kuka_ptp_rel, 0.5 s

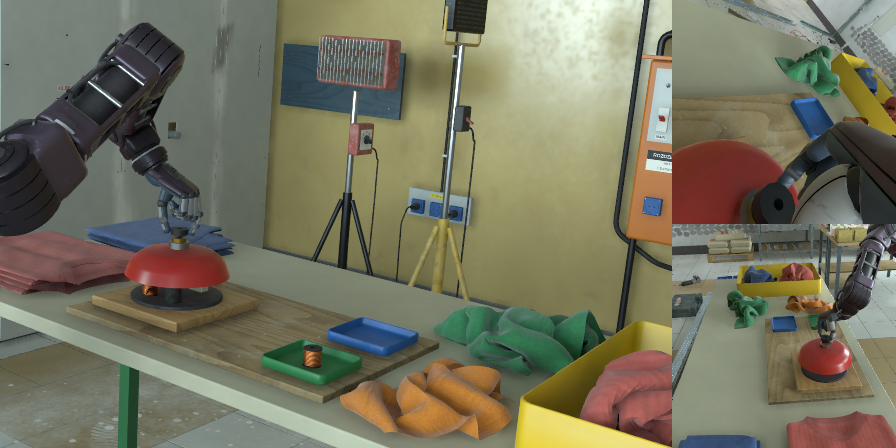R joints 124 -3 -135 83 107 -81 132, 536 -26 158, 0 0 -100, 43 -90 0, 19, tips 12 17 105, 13 61 105, 5 36 62, -9 34 55, -18 33 50. Torso joints 568. Base. Camera -644 -1062 505, 84 51 -20, 53 -84 7

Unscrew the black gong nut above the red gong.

PTP_REL {A1 1.69, A2 5.71, A3 2.30, A4 9.99, A5 -11.11, A6 7.67, A7 -8.39}
GRIP(0.0)
SET_thumb({thumb_x 1.4, thumb_y 11.7, thumb_z -2.7})
SET_index({index_x 1.9, index_y -13.0, index_z -2.7})
SET_middle({middle_x 0.0, middle_y 0.0, middle_z -2.1})
SET_ring({ring_x 0.1, ring_y 0.2, ring_z -1.2})
SET_little({little_x 0.7, little_y 0.0, little_z -2.1})
